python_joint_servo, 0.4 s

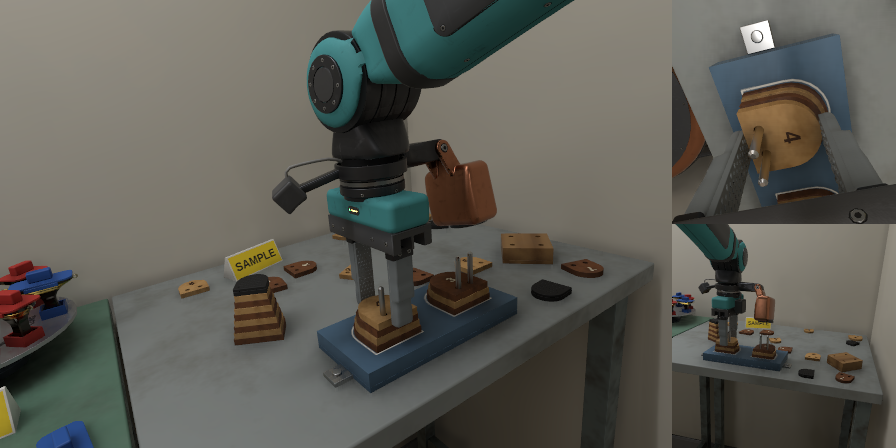R joints -32 -8 119 0 69 96, 480 261 59, 0 0 -100, 90 43 0, 52. Camera 93 328 263, 96 -7 -28, -10 -99 -11
arm.servo_j([-0.557, -0.137, 2.070, 0.002, 1.208, 1.682])
arm.gripper.move(0.052)

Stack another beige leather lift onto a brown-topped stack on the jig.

arm.servo_j([-0.557, -0.138, 2.068, 0.001, 1.212, 1.683])
arm.gripper.move(0.067)
